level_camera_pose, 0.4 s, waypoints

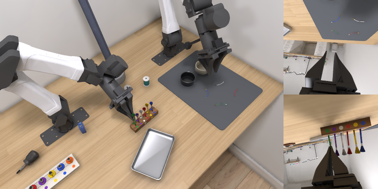R -89 696 416, 61 46 -65, 73 0 68, 3. L 213 617 557, 30 74 -60, 90 -1 43, 24. Camera 761, -6 80 60, 100 8 0
R478674354561546435573500568003 L553654389530574440590499543024

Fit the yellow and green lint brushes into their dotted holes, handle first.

R478675354561546435573499568000
